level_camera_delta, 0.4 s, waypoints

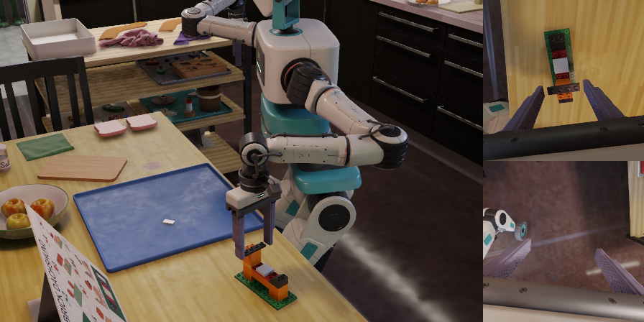R -30 705 2265, 0 100 0, -9 0 100, 128. L 17 819 1135, 0 100 0, -77 0 -64, 78. Base. Camera 1682, -1 46 89, 100 2 0

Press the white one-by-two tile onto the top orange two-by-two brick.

R500500500 L499487501 B500500500
